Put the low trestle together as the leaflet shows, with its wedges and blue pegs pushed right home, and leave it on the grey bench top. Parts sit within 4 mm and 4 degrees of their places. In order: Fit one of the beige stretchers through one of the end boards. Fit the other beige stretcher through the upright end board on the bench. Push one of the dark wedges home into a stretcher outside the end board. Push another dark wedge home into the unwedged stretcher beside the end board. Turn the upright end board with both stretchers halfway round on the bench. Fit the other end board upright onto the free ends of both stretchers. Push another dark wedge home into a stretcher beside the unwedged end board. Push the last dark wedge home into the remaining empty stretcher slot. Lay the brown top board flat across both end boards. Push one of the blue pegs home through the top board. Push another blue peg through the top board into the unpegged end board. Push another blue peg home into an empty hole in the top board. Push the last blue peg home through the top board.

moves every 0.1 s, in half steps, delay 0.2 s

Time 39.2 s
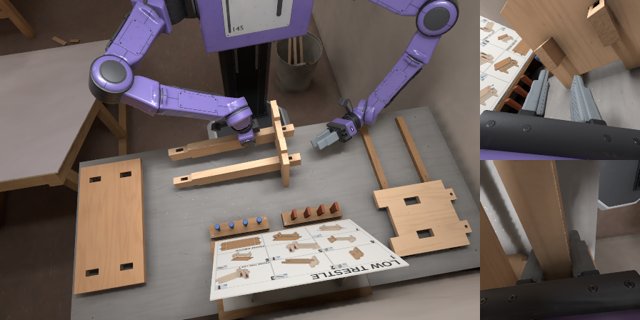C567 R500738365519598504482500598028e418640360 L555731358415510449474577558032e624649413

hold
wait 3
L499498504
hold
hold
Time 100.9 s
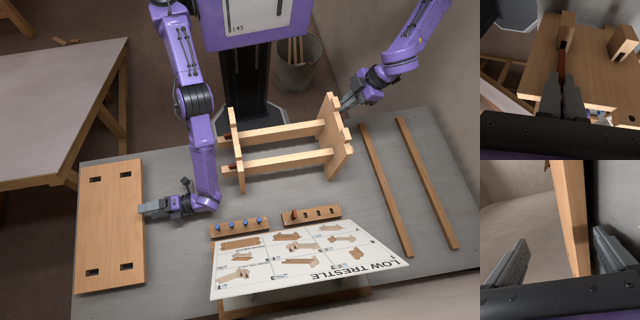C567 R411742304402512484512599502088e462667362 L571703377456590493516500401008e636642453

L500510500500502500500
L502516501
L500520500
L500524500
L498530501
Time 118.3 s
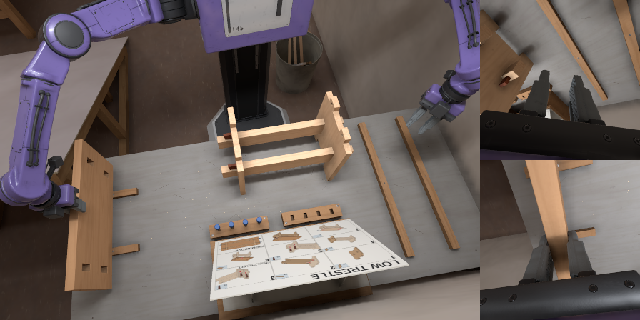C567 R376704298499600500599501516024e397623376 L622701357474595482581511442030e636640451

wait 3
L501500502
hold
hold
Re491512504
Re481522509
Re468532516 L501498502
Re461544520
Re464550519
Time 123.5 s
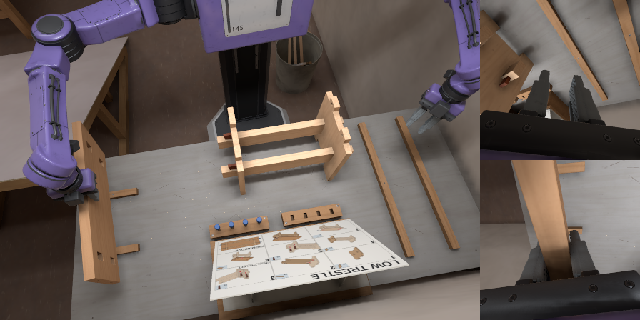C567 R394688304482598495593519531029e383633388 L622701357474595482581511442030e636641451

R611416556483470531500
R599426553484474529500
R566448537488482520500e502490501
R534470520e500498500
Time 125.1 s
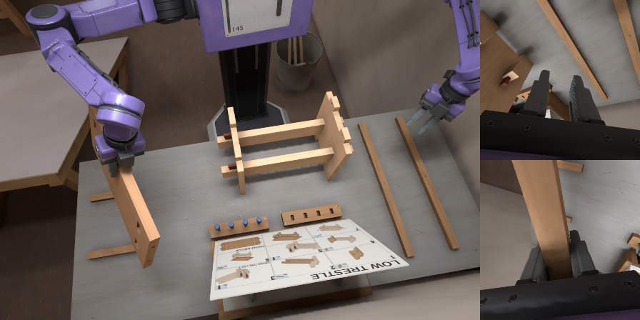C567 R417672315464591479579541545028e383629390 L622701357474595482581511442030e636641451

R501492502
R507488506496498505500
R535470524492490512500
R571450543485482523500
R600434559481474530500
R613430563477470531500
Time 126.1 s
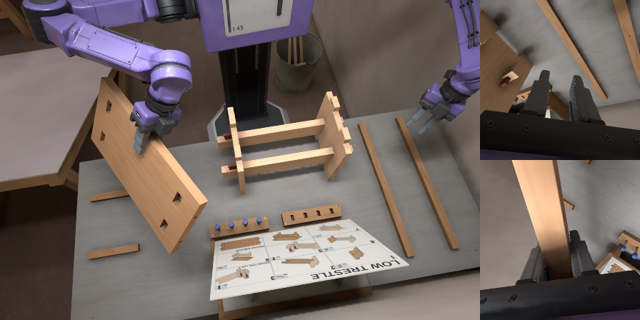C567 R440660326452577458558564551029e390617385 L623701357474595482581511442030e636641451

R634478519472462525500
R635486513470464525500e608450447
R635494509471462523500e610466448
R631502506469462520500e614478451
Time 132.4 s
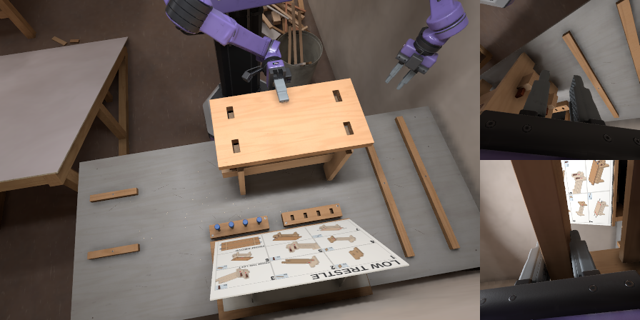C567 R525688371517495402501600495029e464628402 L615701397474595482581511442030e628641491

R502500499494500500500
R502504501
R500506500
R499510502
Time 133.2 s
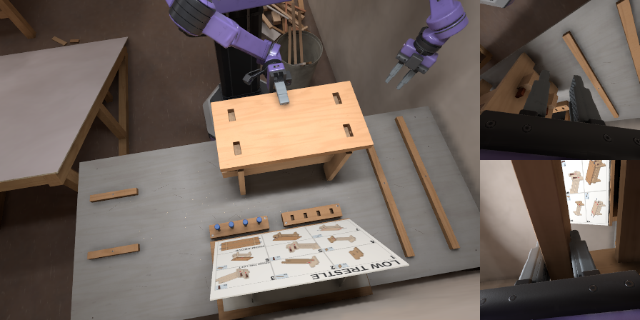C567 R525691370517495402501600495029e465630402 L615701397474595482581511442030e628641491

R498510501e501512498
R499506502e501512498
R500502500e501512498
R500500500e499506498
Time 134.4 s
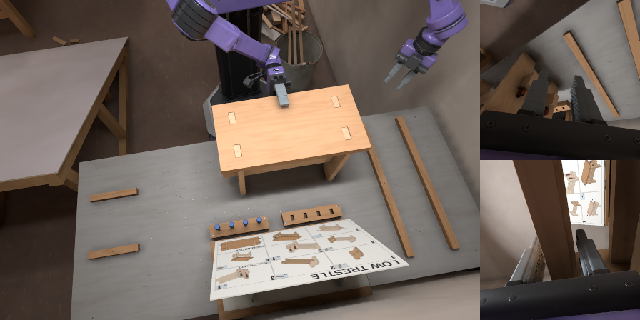C567 R525695371517495402501600496056e466633402 L611699395474595482580511441033e628640488

R497502524500486500500 L397448431500516494500
R496502551501474498500 L394450433500516494500
R495502576502462499500 L391452436500516494500
R495500586502458499500 L389458436500516494500e463466409
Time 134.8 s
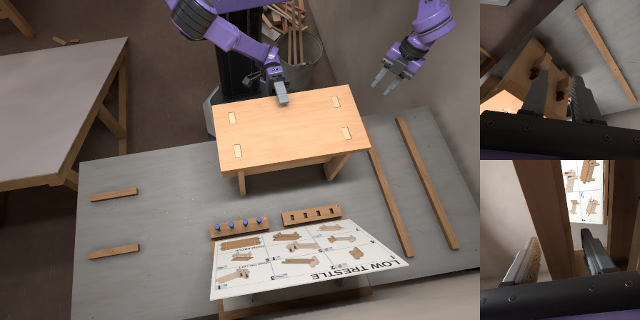C567 R525695374523496403501600496056e466632402 L595691384476596484575508434033e625633475

R494494581508462500500 L386466434498516493500e458474407
R495488569516472502484 L384478434498516493500
R499476548526486505500 L381488435496516493500
R504466530533498509477 L383496436496516493500
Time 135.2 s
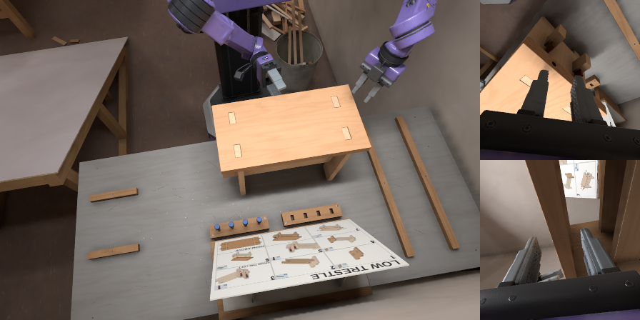C567 R524695387544500410502600500055e465627403 L576685373479597486568505427033e618628459

R507460512540506511500e455418512 L390504442495514495500
R508458502544510514500e439422510 L402510449497512495500
R508458492546510515500 L424512462497508497500
R506460485548508516500 L447510473499506498500
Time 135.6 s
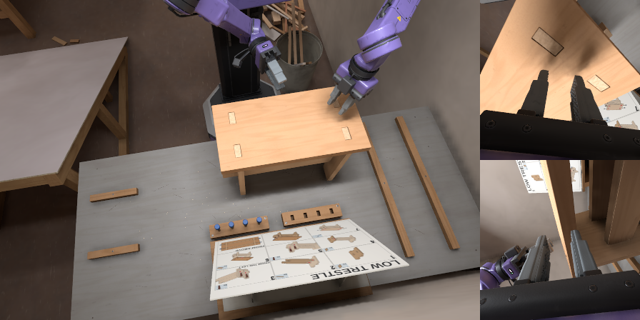C567 R525689391542521412496598521032e459614405 L557685364481597487562501422033e607625445

R505462476548506514500 L471506486
R499466466548506514500
R494474457548504514500e406486494
R489482451549502512500e411500491
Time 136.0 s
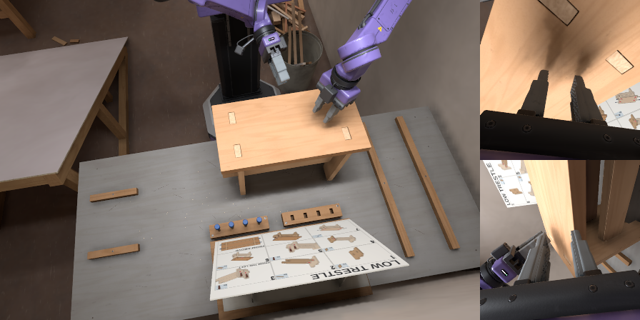C567 R526683387535547419490588547032e445605406 L550686360482597487560500420033e602625440

R484490446549502512500e418512489
R481494441549500512500
R478500438549500512500
R477504435549500510500
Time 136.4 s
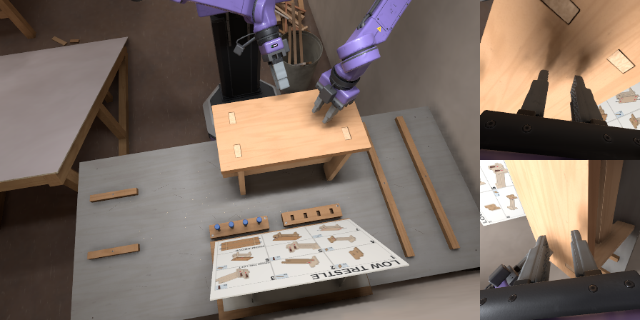C567 R523681378530570435486570570032e432606405 L550686360482597487560500420033e602625440

R475508435549500510500
R473510434550500508500e474546480
R471512434550498508500e484552477
R468514435548498507500e494552477
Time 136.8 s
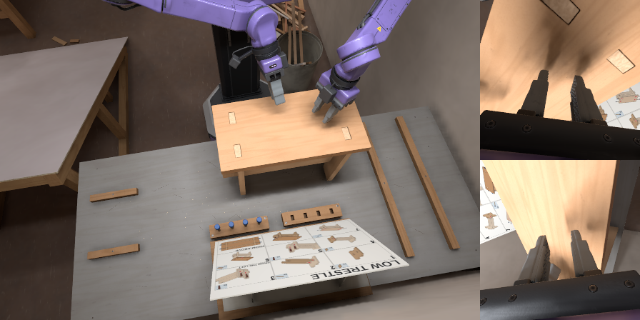C567 R519681368525587458483547587032e425611403 L550686360482597487560500420033e602625440

R467516434548498507500e506552479
R466516436548496505500
R467518439546496505500
R468518445543498504500
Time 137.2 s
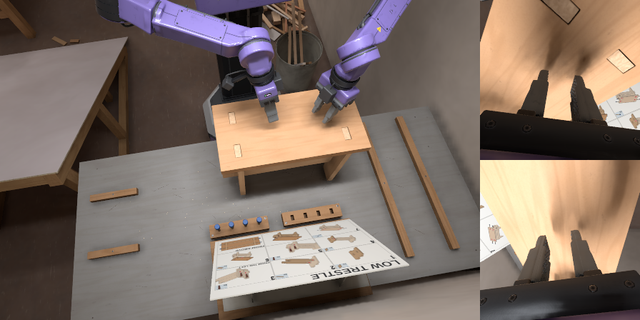C567 R514684357522596484480520596032e425620399 L550686360482597487560500420033e602625440

R475516457532498503500
R481512472522498502500
hold
R495504495
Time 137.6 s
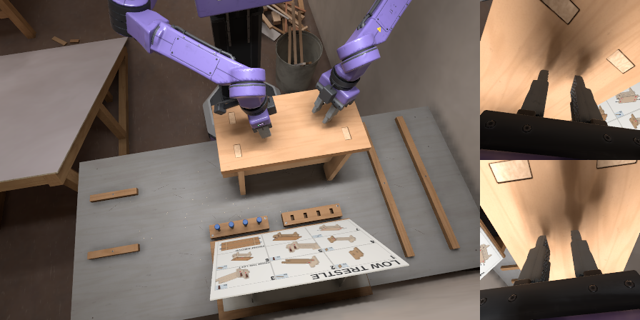C567 R509686349521598504479500598032e430625397 L550686360482597487560500420033e602625440

hold
hold
hold
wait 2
R501502498 L501500498
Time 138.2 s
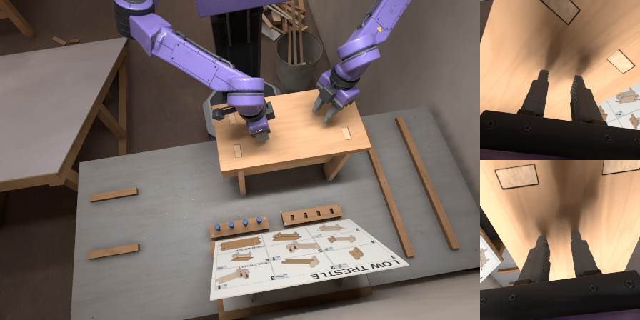C567 R508687348520598507478497598032e432627396 L550686360482597487560500420033e602625440

hold
hold
hold
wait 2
B506500496
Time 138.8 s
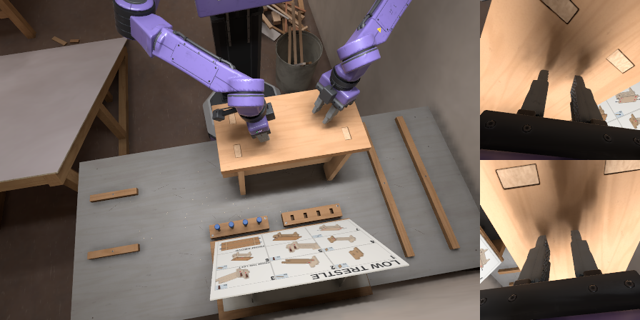C567 R509688347520598507478498598032e432627396 L550686360482597487560500420033e602625440

B518500487
B532499477
R499508489502502501500 L499506489 B545499467
R497508489 B555498461
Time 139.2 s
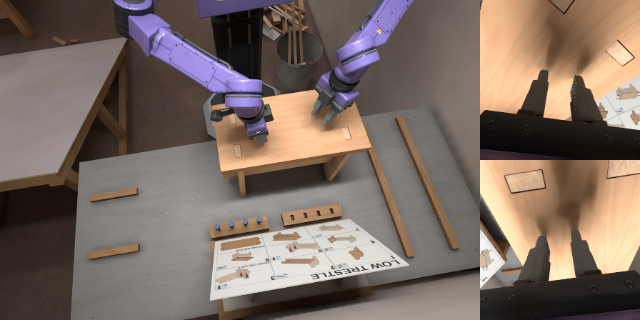C567 R505687342520598506481498598032e430627392 L548685353481597486557500418033e602625430

L496504493 B561498456
R496500499 B563497454
B563497455
B559498459
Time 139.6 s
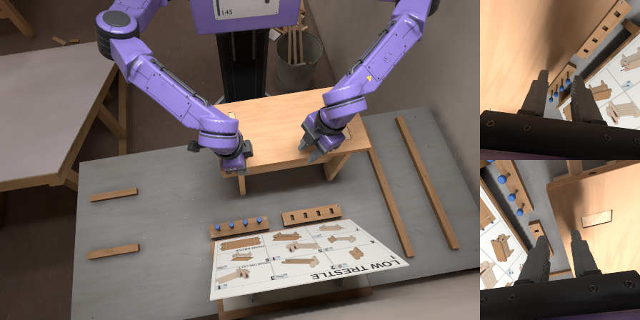C567 R490688317521598504494497600032e422627376 L533687322480597490547500412033e596625394

B551498466
B540499472
R503496505 B527499481
R504494507 L504494509 B512500492
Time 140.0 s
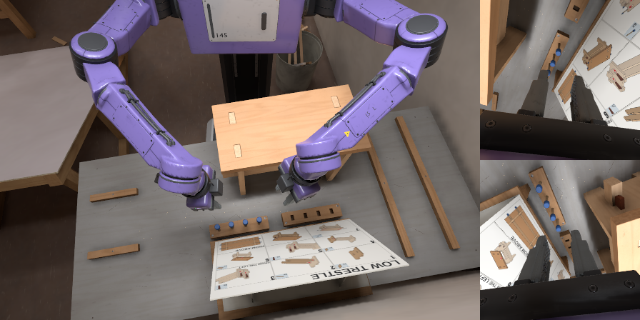C567 R474688296521598502505497600032e412627363 L518687297479597492538501407033e588625362

hold
hold
hold
hold
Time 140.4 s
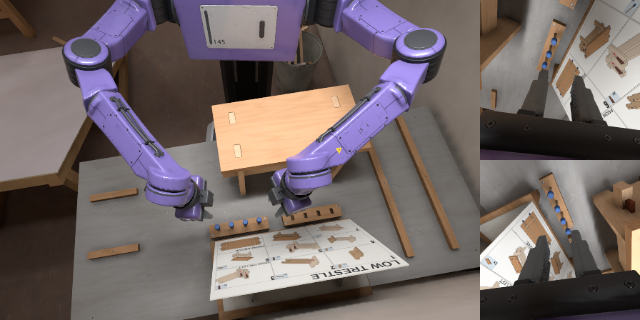C567 R472687294521598501506497600032e412627361 L516686295479597492536500407033e587625358

hold
hold
hold
hold
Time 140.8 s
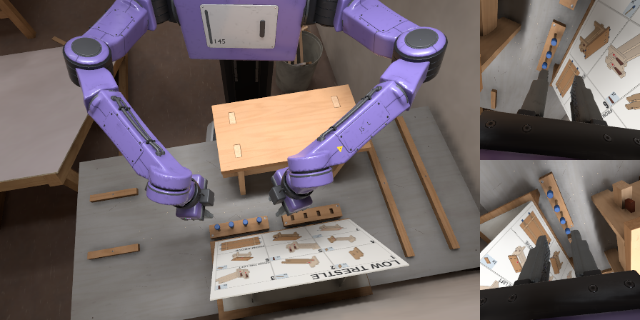C567 R472688294521598502506497600032e412627361 L516687295479597492536500407033e587625358

hold
hold
R511536497 L488538499
R523572494 L480574498
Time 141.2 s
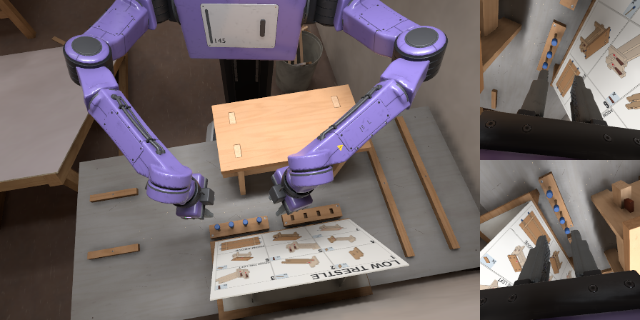C567 R472688294521598501506497600032e412627361 L516686295479597492536500407033e587625358

R535610493498498499500 L469612500e474548476
R538626490 L466628497e470558475
R540634492 L463636500e467562476
R537632494496500499500 L464634502500500500500e461564476
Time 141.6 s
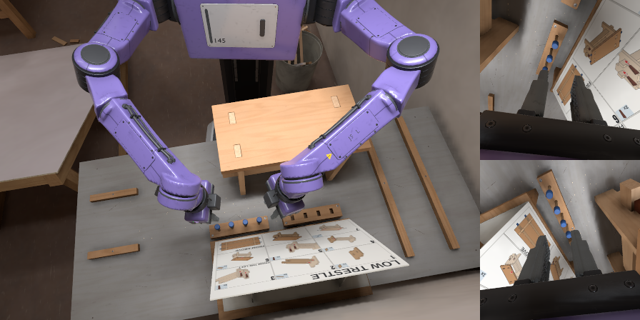C567 R477702293521598501505497600032e416634359 L512701295479598492536500407033e583631355

R532618499 L470620504
R527602499494500498500 L476604506
R516574500 L484576504
R510550501 L491550502
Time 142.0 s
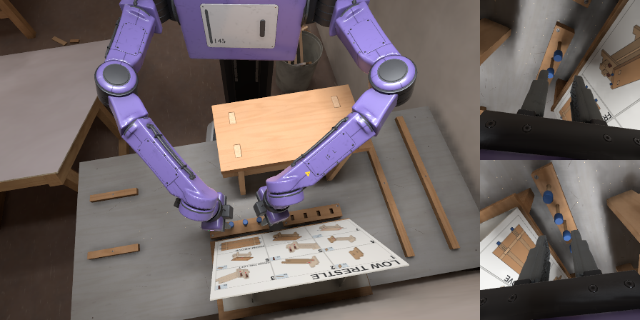C567 R482722292522598500505499600032e423644357 L506722295479598493536501407033e577641352

R504524499 L496526501
R502510501
hold
hold
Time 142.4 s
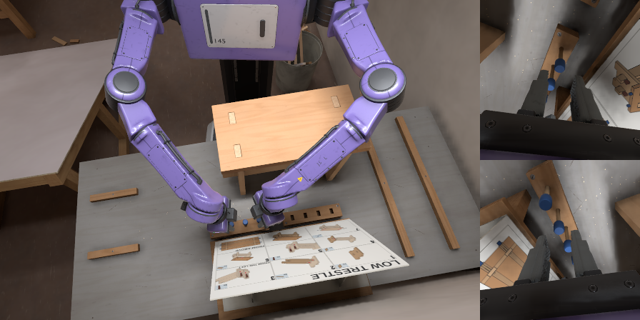C567 R483729292522598499505500600032e424648357 L505728295479598493536501407033e575644351

R500514500 L500514500
R500528500e506526500 L500528500498500499500
R502540501 L499540502
R502542501 L499542502
R502536501 L499534502e499526502
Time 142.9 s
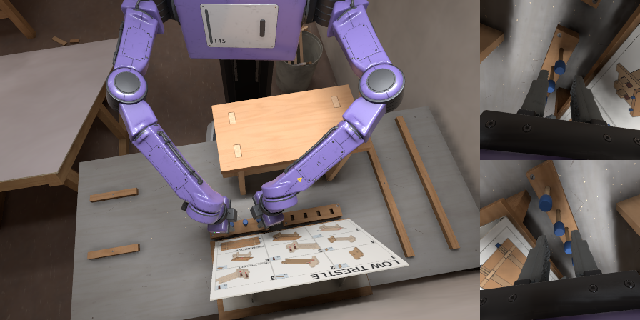C567 R484731292522598499505500600032e425651357 L505731295479598492536500407033e574645351

R500528500 L501528502e501524502
R502518501 L502516501499500502500e500514500
L502510501e500506500
hold
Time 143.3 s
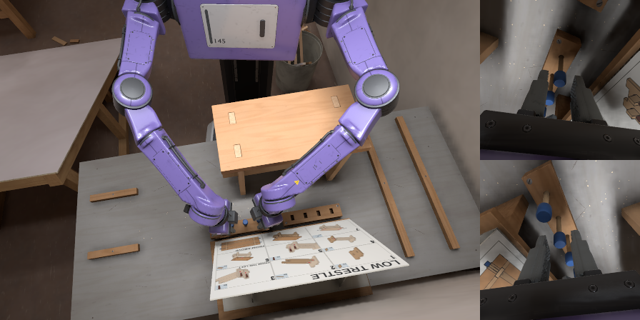C567 R484737292522598499505500600032e427654357 L505737296479597492536500407033e574649351

hold
hold
R498500499501500498468 L500500500500500500467
hold
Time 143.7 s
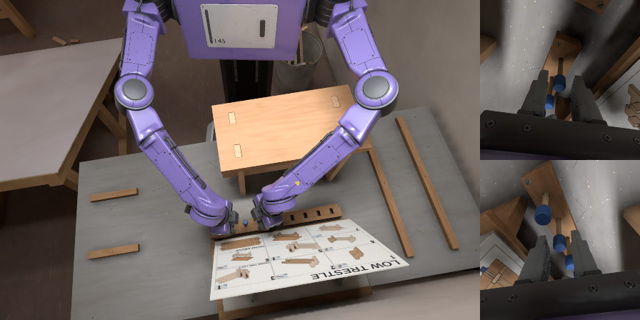C567 R484738292522598499505500600032e427654357 L505738296479597492536500407033e574649351

hold
R500500500
hold
hold
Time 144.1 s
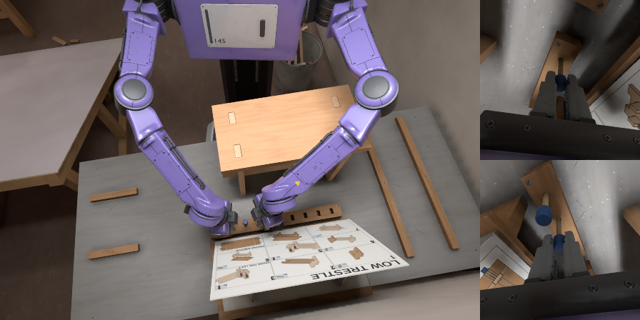C567 R484738292523597499505500600016e427654357 L505738296479597492536500407016e574649351

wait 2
R500488500 L500488500
R500464500 L500464500
R499442502 L504440501
R497428503501498496500 L511428505501500504500
R492430508503498488500 L528428510501502511500
R484438512506498479500 L552438515505502520500e583486532
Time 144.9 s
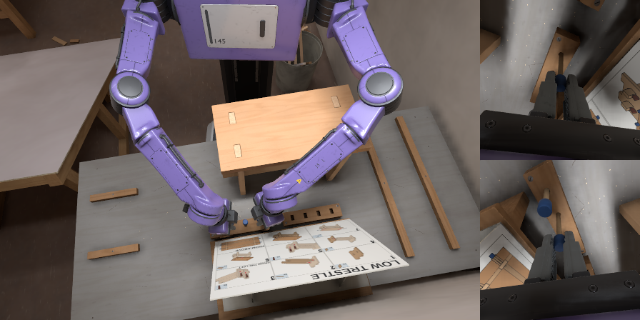C567 R484732292523597499505500600016e425652357 L505732295479597492536500407016e575646351

R478452519509498469500 L579450520506502529500e611504550
R473462523511498462500 L603462525508504538500e626522569
R467468528512498456500 L621472528509504542500e625530581
R464470531512498451500e411536535 L629476528508502546500e616534589
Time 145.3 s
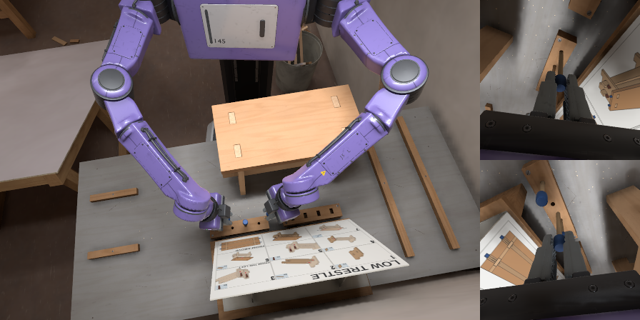C567 R481722294534594502504497600016e417647358 L514722298468594494535506406016e587642355

R461472535512498449500 L631478529506502545500e602534595
R461472537510498449500 L633478531503500547500
R460470539510498449500 L631478535502500546500
R460470539510498449500 L632478539500498546500
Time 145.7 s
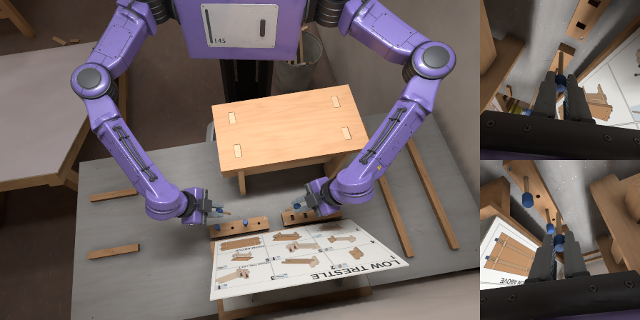C567 R475717300561579509500489599016e399653365 L538717303442582498530519407016e610649373

R459470541510498449500 L631476545498498545500
R459470542510500449500 L630476549497498547500
R458468544510500449500 L628476555495496546500
R456468544508500450500 L625476558493496546500
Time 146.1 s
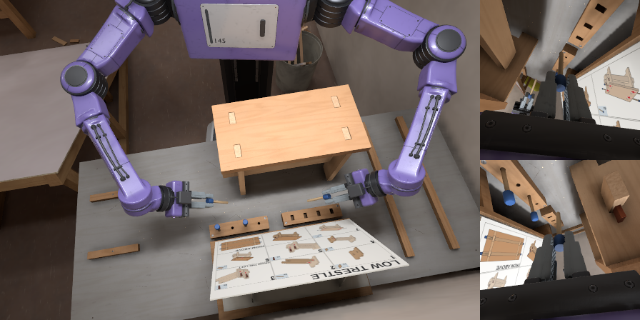C567 R468712307581558513496485599016e389659373 L559713310424564497525526407016e620650388

R456466546508500450500 L623476564493494546500
R456466546508502450500 L622476570491494545500
R457468548508502448500 L619476577491492547500
R457468548506502448500e473538551 L613474584489492547500
